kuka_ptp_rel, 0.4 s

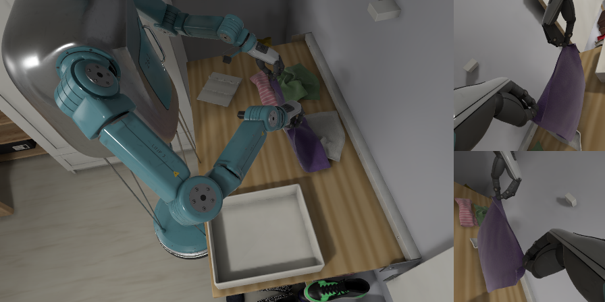R joints 40 46 -64 104 31 -42 26, 482 -156 1128, 21 4 -98, 79 57 20, 0, tips 15 47 121, 20 54 124, 3 57 125. L joints 25 22 -43 103 15 -59 18, 483 71 1128, 22 -4 -98, -84 50 -21, 0, tips 16 -46 122, 24 -51 124, 4 -54 125. Torso joints 602. Base. Camera 256 -713 1915, 1 55 -84, 98 -18 -11

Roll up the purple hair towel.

R: PTP_REL {A1 -3.57, A2 0.66, A3 -0.69, A4 1.07, A5 -1.36, A6 0.10, A7 1.48}
L: PTP_REL {A1 -2.95, A2 1.22, A3 -1.78, A4 0.83, A5 -0.28, A6 0.11, A7 2.19}
